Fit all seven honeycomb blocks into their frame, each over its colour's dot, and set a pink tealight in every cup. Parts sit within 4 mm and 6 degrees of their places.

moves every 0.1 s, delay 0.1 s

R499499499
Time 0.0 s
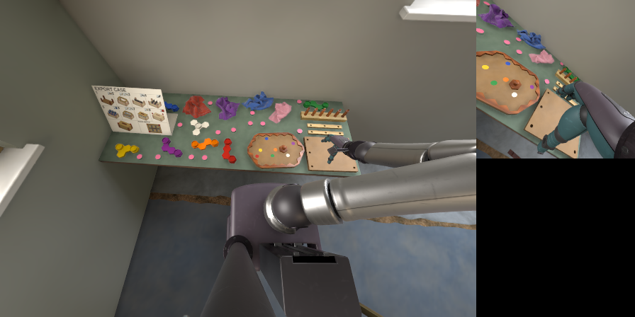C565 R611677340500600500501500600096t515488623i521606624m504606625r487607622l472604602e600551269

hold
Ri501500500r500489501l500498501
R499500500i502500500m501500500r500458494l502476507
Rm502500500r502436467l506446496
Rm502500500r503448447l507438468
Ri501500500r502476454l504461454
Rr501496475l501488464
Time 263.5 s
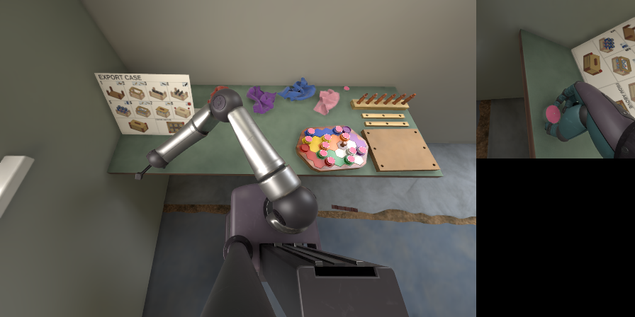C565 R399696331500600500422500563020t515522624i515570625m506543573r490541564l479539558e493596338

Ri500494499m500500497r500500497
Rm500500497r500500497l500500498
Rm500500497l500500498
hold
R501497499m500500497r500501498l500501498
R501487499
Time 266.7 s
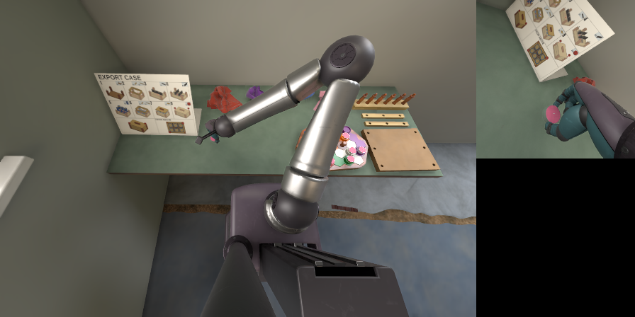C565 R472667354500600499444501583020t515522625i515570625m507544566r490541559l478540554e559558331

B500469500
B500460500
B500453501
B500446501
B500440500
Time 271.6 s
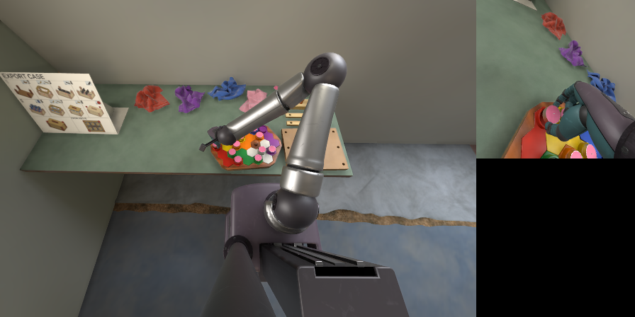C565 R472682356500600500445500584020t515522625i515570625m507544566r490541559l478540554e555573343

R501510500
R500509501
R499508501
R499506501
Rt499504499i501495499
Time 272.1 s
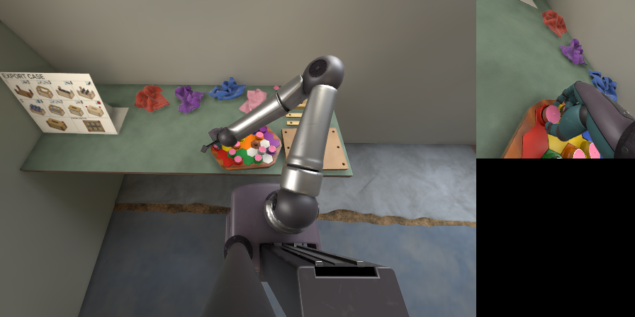C565 R472685356500600500445500584020t515522625i515570625m507544566r490541559l478540554e555576344

Rt500501500i500498500
Rt500499500i500501500
Rt501497500i500504500
Rt500495500i500505500
Rt500494500i500507500m500500504r500500502l500499502
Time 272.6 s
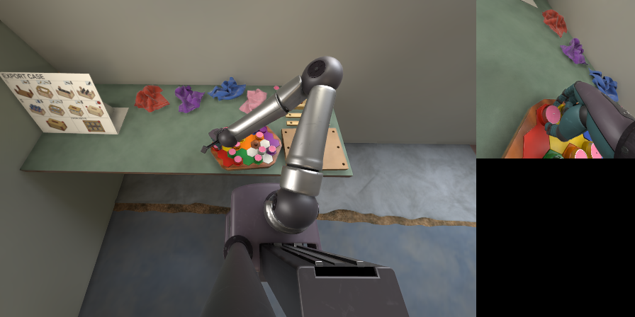C565 R472686355500600500445500584023t515520625i515572626m507544566r490541559l478540554e555576344

Rt500496500i500505500m500500506r500499505l500499504
Rm500500506
Rm500500504r500499504l501500504
R499502501l501500502
Rm500500502r500500502
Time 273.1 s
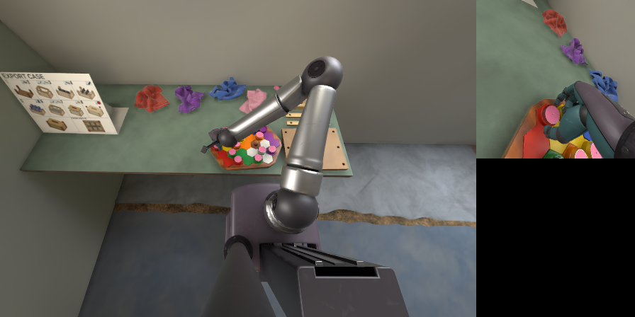C565 R472686355500600500445500584031t515515625i515578626m507543573r490540565l479539559e555576344

Rl500500501
hold
hold
R499488501500501500500
R501476503499503500500e506476487
R510465514499508502500
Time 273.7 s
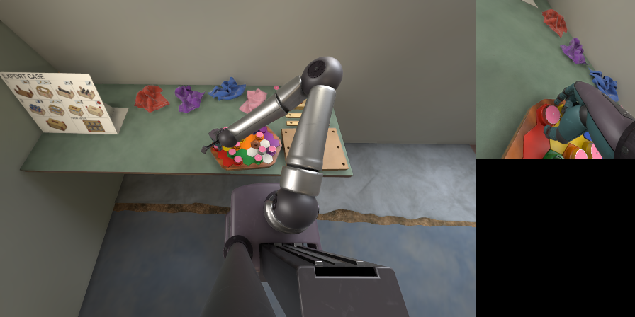C565 R473682356500600500446500584031t515515625i515578626m507543574r490540566l479539560e556573343

R521464526497514503500
R533470539497519505500
R539479546497522506500e531482477
R543489550497523506500e532494483
R544495552498523506500
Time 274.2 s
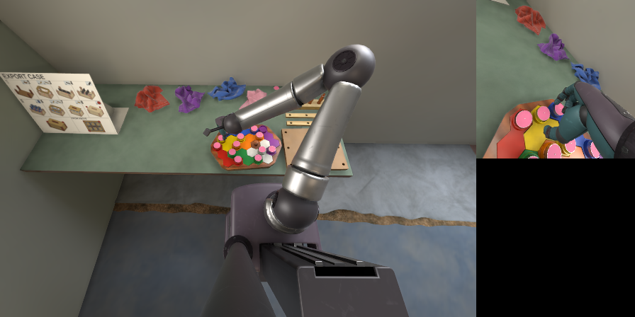C565 R484671368493600497467500594031t515515625i515578626m507543574r490540566l479539560e566563333

R544499552498523506500
R544500551499523507500
R544501551499523507500e522508494
R544501551500523507500e521511496
R545501551500523506500e518512498
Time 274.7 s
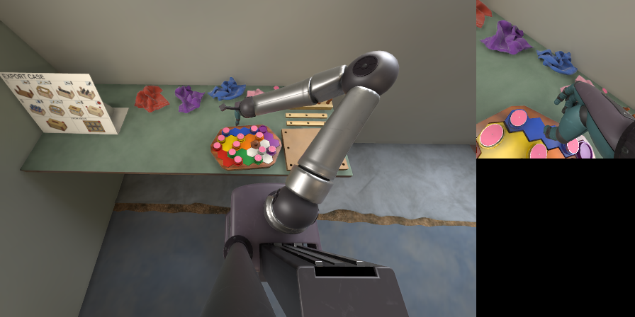C565 R503670390482598499500501600031t515515625i515578626m507543574r490540566l479539560e576566330

R545501551501523506500e515512499
R544501551501523506500e513513501
R543502549502522506500
R537501543502519505500
R529501534501514504500
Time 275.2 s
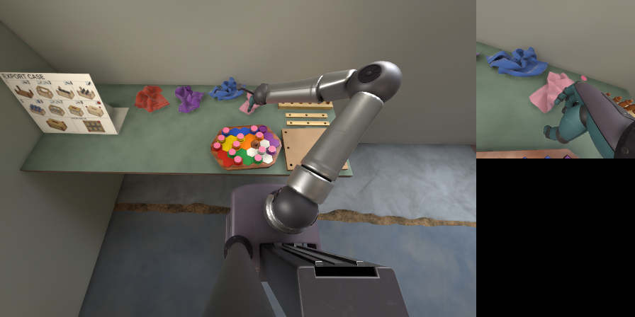C565 R521670411474596508533502594031t515515625i515578626m507543574r490540566l479539560e581572331

R517500522501508502500i500499500
hold
hold
hold
hold
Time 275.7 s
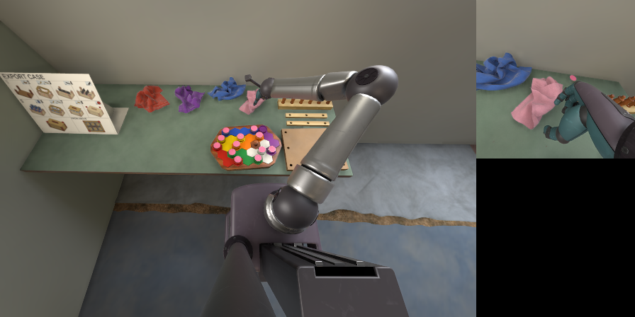C565 R528670418472595511542501591030t515515625i515578626m507543574r490540566l479539560e581573331

B505500499
B516500498
B531499497
B543498494
B546497491
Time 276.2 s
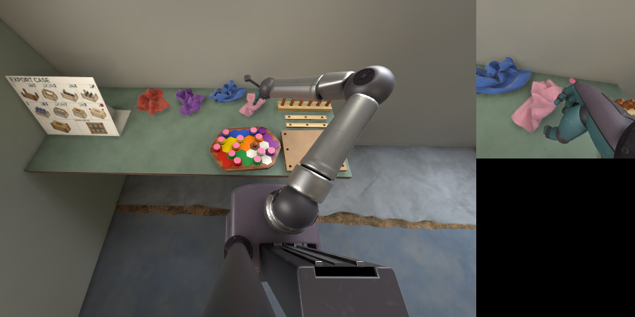C563 R525667427472595513542499591030t515515625i515578626m507543574r490540566l479539560e576577348

B532499496
B513501503
hold
R505495501
hold
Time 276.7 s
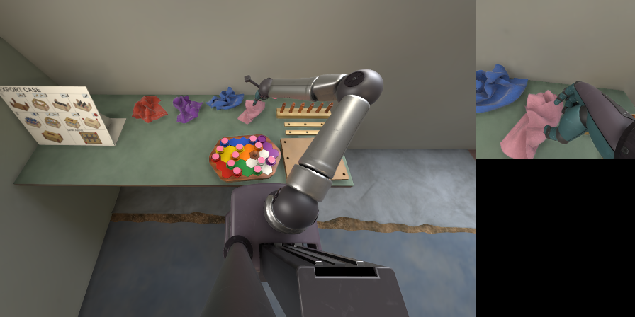C563 R528670429472595511542501591030t515515625i515578626m507543574r490540566l479539560e579580348

hold
R499501508
hold
hold
R499499505
hold
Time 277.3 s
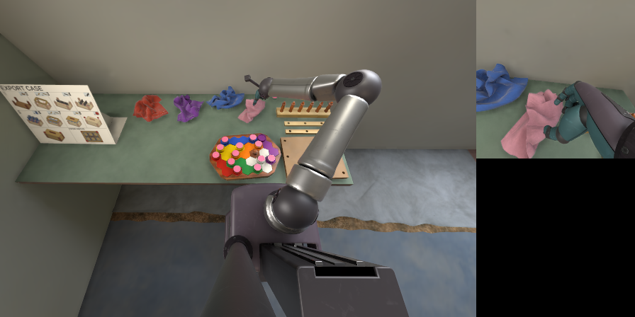C563 R528671430473596511542501591030t515515625i515578626m507543574r490540566l479539560e579580348

hold
hold
R508501513500504500500
R518501523500508500500
R532501537500515501500
R540500546501520501500
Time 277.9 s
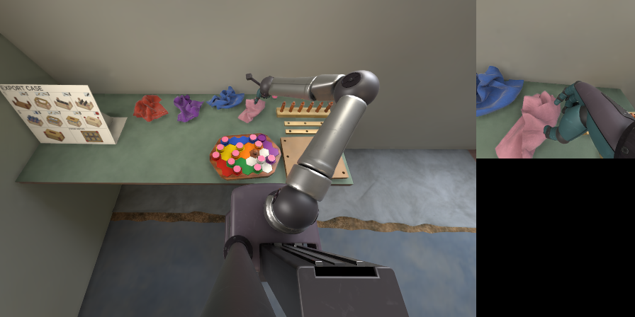C563 R533671435474596513549501587030t515515625i515578626m507543574r490540566l479539560e579582350

R546501552501524501500
R547503555502525501500e502498498
R551505558503526500500e500503501
R553508560504527500500
R555514560505528500500
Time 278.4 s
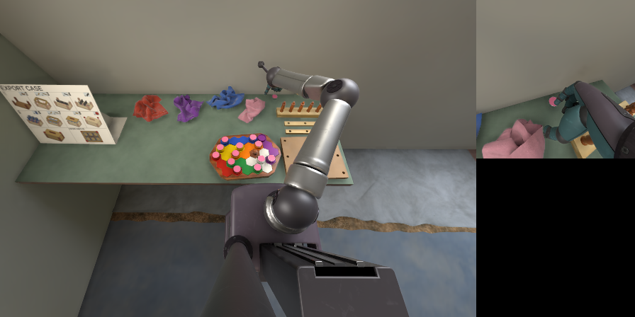C563 R553674455479595523576501565030t515515625i515578626m507543574r490540566l479539560e574595357

R555520557506528500500
R547523548507523499500
R537519538507517498500
R529505530
R526492526
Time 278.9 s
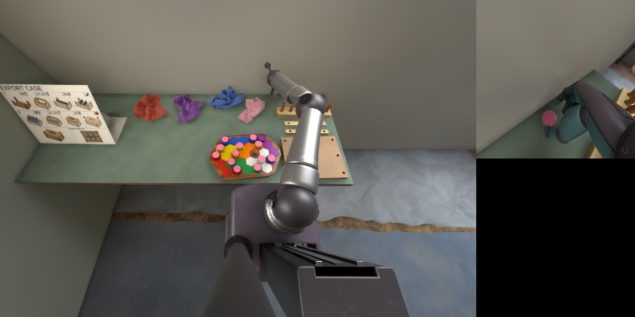C563 R564689465485595529589500546030t515515625i515578626m507543574r490540566l479539560e563614362

R525483525506507499500
hold
hold
hold
hold
hold
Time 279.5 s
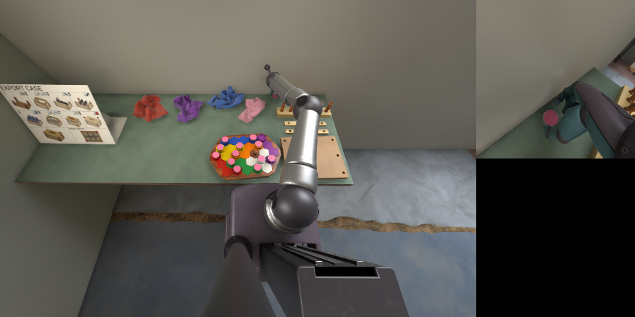C563 R564690465486594529589500545030t515515625i515578626m507543574r490540566l479539560e563615363

R525480525
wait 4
R527489524
R529498525
R529501525
R529495527
R529486527506507498500
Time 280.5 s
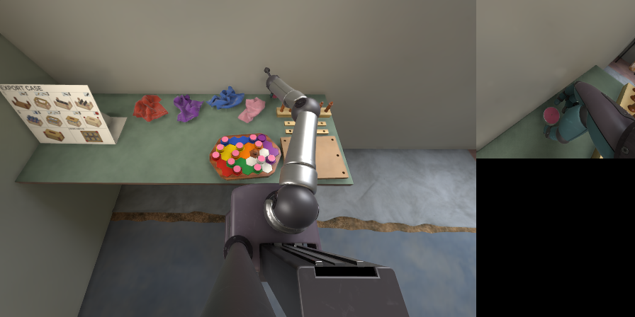C563 R564696465485595529589500545030t515515625i515578626m507543574r490540566l479539560e562619363

R528481527
hold
Rt500505500i500494500
hold
Rt500505500i500494500
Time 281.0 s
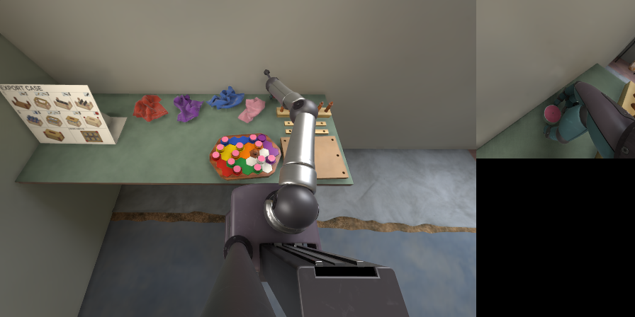C563 R564697465486595529589500545027t515517625i515575626m507543574r490540566l479539560e561620363

Rt500505500i500494500
Rt500504500i500494500
Rt500505500i500494500
Rt500504499i501495499m500500499
Rt500506498i501494498m500500497r500500497l500500497
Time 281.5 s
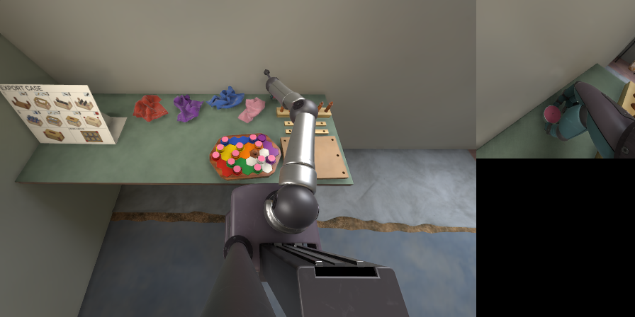C563 R564697465486595529589500545020t515521625i515569626m507543574r490540566l479539560e561620363

Ri501494498
Rt501509499i501492499m500500497r500500497
Ri501492499m500500497r500500497l501501498
hold
Rt501508499i501491498m500500497r500501497l500501498
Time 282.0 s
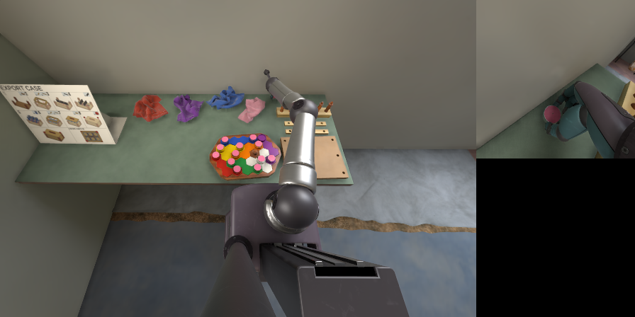C563 R564697465486595529589500545020t515522625i515569626m507543569r490540561l479540556e561620363

hold
R528476527
R526467526506506499500m500501498r499501499l500500499
R524454524505505499500
R518440516504504499500
R511434505503502500500
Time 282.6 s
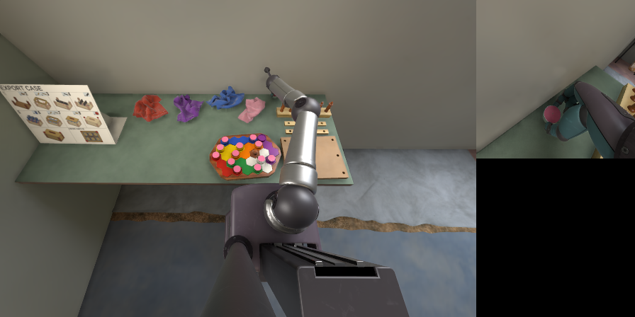C563 R564690464485595529589500545020t515522625i515569626m507544566r490542559l478541554e563615362

R501438488502500500500
R492448471501498500500
R483464455499497500500
R479477444498497501500
R477488438498497501500
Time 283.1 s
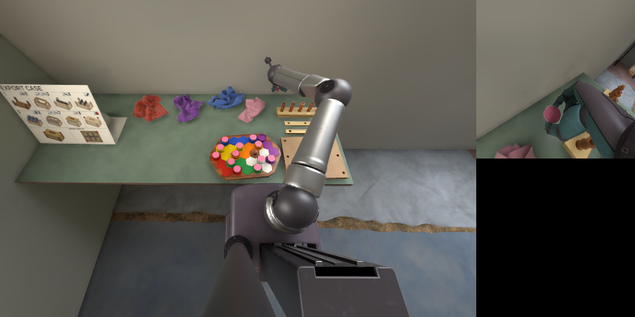C563 R559670449485594529588499548020t515522625i515569626m507544566r490542559l478541554e574589354

R476494436498497501500e523428452
R477498437499497500500e518435453
R477500438499497500500e514441455
R476501438499497501500e510444456
R476501438499497501500e507447457
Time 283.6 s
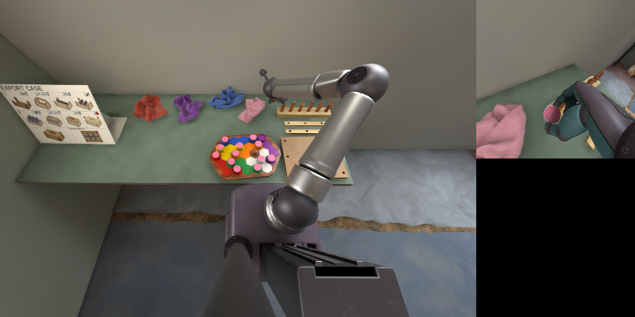C563 R550668421484595528586499551020t515522625i515569626m507544566r490542559l478541554e579572344

R476502437499497501500e505451458
R477504438499497501500
R477506438499497501500
R478509439499497501500
R478517442500497500500e499477480
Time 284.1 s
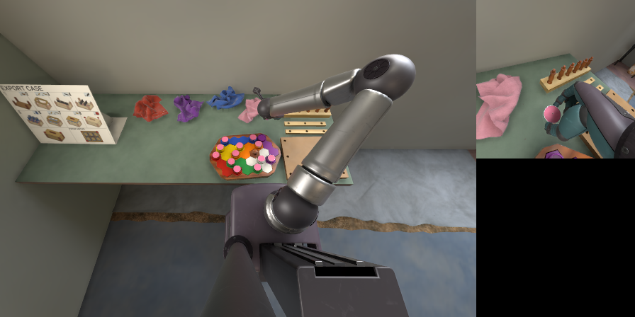C563 R541670393482595527583500555020t515522625i515569626m507544566r490542559l478541554e578563338

R480525447500497500500e500491492
R484531463
R490532480
R494524494
hold
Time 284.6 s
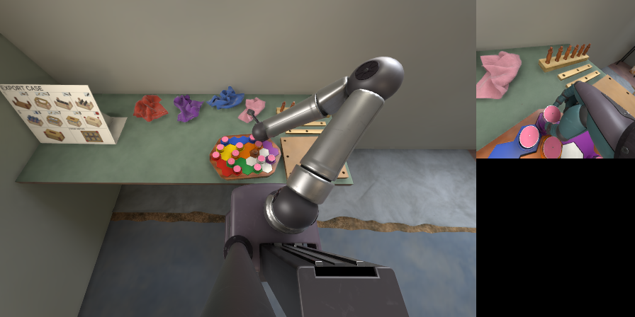C563 R536681377481595526582500557020t515522625i515569626m507544566r490542559l478541554e578570343

R498505501
R498502501499500500500
hold
hold
R499508503
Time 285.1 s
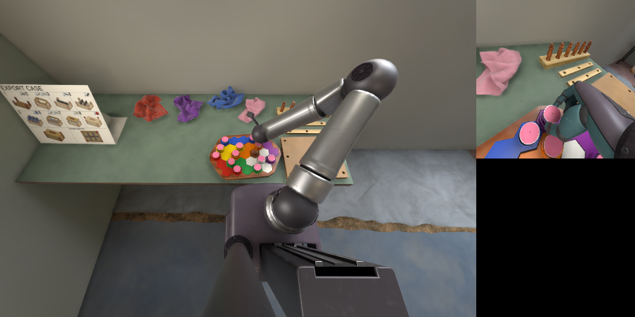C563 R535682377481595526582500557020t515522625i515569626m507544566r490542559l478541554e578570344

R499513504
R499516503
R498514503
R498510502
Rt501506499i500494499
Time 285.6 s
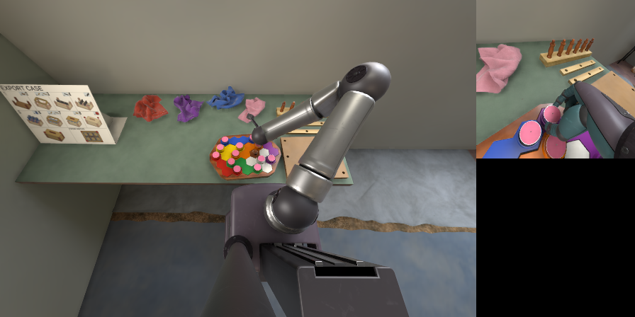C563 R535686377481595526582501557020t515522625i515569626m507544566r490542559l478541554e578574346

R499504502t500502500i500498500
Rt500499500i500501500
Rt500497500i500503500
Rt500495500i500506500
Rt500492499i500511499m500499504r500500502l500499502
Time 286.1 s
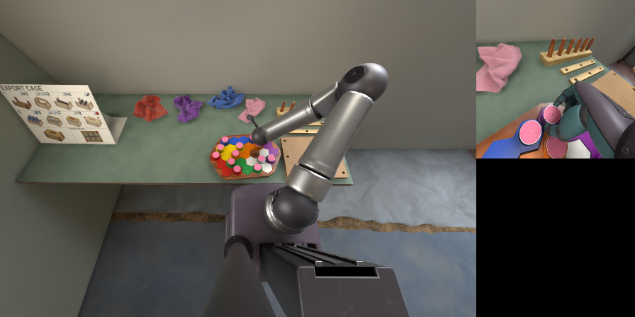C563 R536687377481595526582500557025t515518625i515572626m507544566r490542559l478541554e578575346

Rt500495499i500510499m500499505l501499504
Rt500499500i500504500m500500506
Rt500502500i500499500m499500504r500500502l501499503
Rm499500503r500500502l500500502
Rr500500502
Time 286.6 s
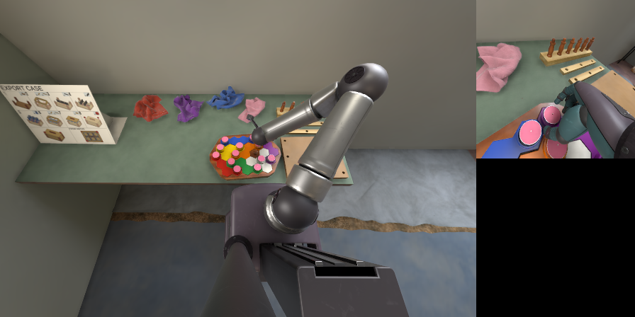C563 R535687377481595526582501557031t515515624i515578625m506543574r490541563l478539559e578575346

Rm500500501r500500502l500500501
Rr500500502
hold
R498500502r500499501
R498489502r500499501
R498475501499500499500t500494500i500506500e502461471
R499457498496500497500t500486500i500514500e497441456
R498445492493500495500e491427441
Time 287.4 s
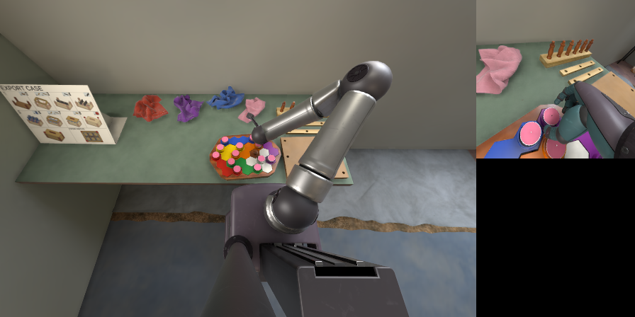C563 R536681377482595526582500557034t515513624i515581625m506544574r490540566l478539559e578568342

R496441481491500494500i500508500e483421429
R494445469491500494500e479423421
R493455457490500494500e476431418
R493467447490499494500e474438417
R493481440490499494500e473448422
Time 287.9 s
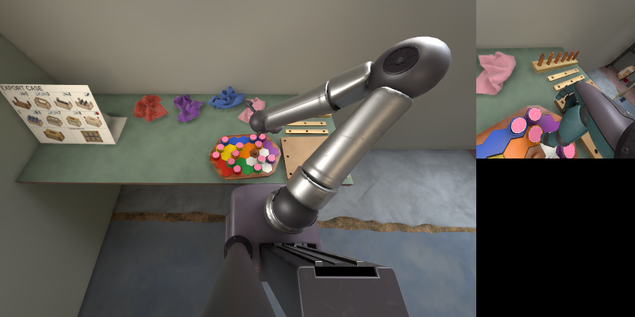C563 R535658365491599514582500557051t515501624i515592625m506544574r490540566l478539559e572545322

R497492438490501494500e473457429
R500501445491502495500e476466439
R501505457492503496500e481473449
R502507476
R504508491
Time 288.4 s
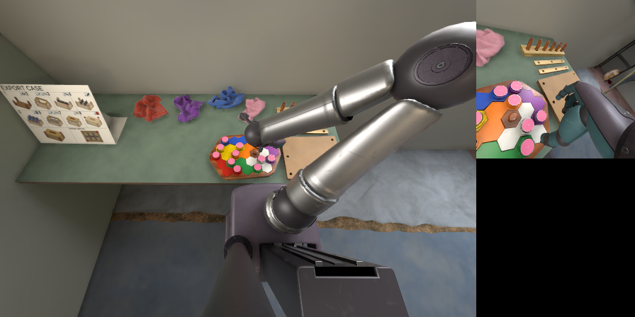C563 R535654340499600502581500558052t515501624i515592625m506544574r490540566l478539559e566537311

hold
hold
hold
hold
hold
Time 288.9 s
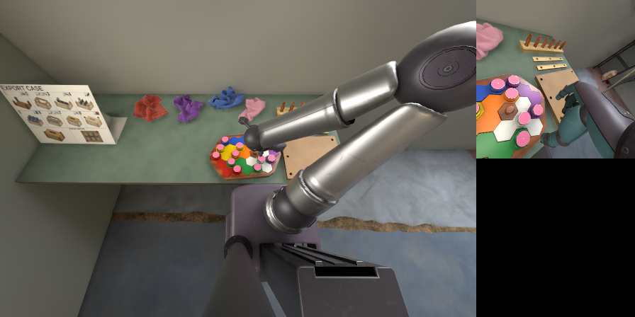C563 R535653338499600501581500558052t515501624i515592625m506544574r490540566l478539559e566537310

hold
hold
hold
hold
hold
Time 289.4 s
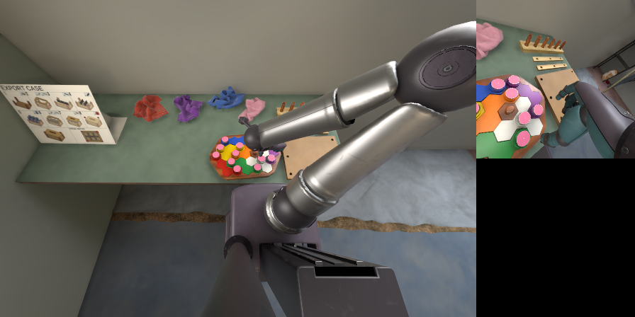C563 R535653338499600501581500558052t515501624i515592625m506544574r490540566l478539559e566537310

done
